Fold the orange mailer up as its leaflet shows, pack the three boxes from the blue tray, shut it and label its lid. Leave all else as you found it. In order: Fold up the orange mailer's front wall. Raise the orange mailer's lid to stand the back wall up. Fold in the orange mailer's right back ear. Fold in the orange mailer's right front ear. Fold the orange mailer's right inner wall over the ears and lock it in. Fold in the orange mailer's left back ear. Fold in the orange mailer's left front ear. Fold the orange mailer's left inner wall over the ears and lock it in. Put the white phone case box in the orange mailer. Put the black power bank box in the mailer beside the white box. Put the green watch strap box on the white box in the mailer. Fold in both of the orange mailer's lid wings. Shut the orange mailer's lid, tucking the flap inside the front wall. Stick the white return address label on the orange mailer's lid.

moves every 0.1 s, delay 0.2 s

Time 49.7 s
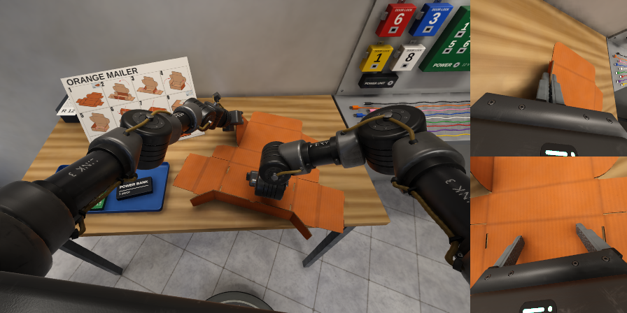C552 R526671360509579561599500485103e571578321 L505664422550567556587457474003e451589331 E507553

L499483497510503494506
L499474493513506491500
L498471489513508490500
L498471486511511490500
L496470483510514490506e460492499
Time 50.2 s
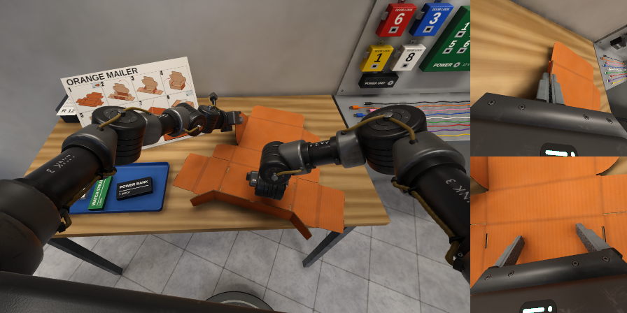C552 R527671360509579561599500485103e571577321 L504656420558553562581454464003e429587333 E507553

L494474480509516492500
L493477479508517494500
L493481479508518496500
L493483478508519496500
L494487478507518498500
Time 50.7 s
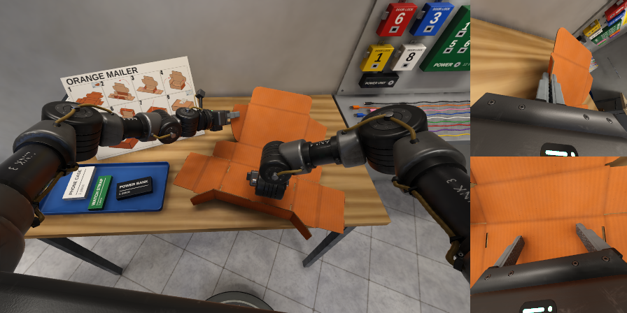C552 R527671360509579561599500485104e571577321 L500641409578533554563453438004e411583332 E507553

L494490479508518500500
L495493481508519501500
L495496482508518502506
L496497482508518502500
L496498481509518503500
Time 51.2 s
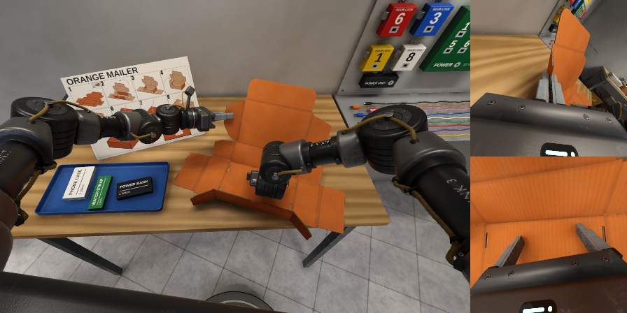C552 R527671360509579561599500485104e571577321 L495634398591525532540463416004e403579331 E507553

L496499482509518503506
L497499483508518504500
L497500485508518504506
L499501488508518505500
L500502490508518506500
